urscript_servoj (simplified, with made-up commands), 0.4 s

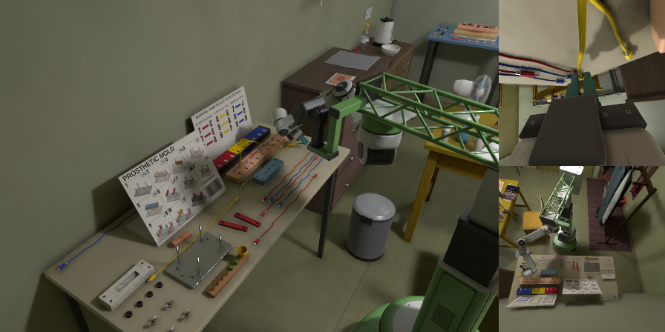R joints 39 101 -128 92 84 -91 -21, 859 -228 46, -19 -64 -74, 95 -31 2, 11. Torso joints 359. Base. Camera -275 1103 1086, 63 -53 -57, -65 -76 -1
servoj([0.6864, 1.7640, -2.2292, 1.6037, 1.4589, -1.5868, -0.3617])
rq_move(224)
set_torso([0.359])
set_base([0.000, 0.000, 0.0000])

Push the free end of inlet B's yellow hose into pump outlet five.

servoj([0.9804, 1.8222, -1.9561, 1.7064, 1.6285, -1.3512, -0.4971])
rq_move(255)
set_torso([0.362])
set_base([0.000, 0.000, 0.0001])
